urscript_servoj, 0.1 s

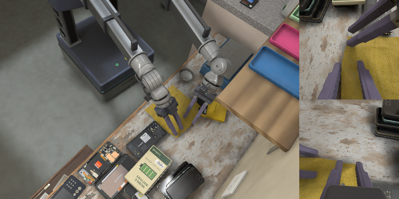R joints 9 142 172 12 -51 -19, 911 -263 798, 65 6 -76, 10 -100 0, 24. L joints -14 206 235 37 -71 113, 906 -190 798, 17 -63 -76, -97 -26 0, 30. Torso joints 490. Camera 1074 -638 1740, -31 35 -88, 65 76 7
servoj([0.1510, 0.142, 0.172, 0.2081, -0.8847, -0.3254]) # right
rq_move(177) # right
servoj([-0.2519, 0.206, 0.235, 0.6438, -1.2435, 1.9710]) # left
rq_move(159) # left
set_torso([0.490])

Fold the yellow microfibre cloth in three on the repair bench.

servoj([0.1516, 0.144, 0.175, 0.2054, -0.9066, -0.3318]) # right
servoj([-0.2576, 0.207, 0.236, 0.6184, -1.2376, 1.9967]) # left
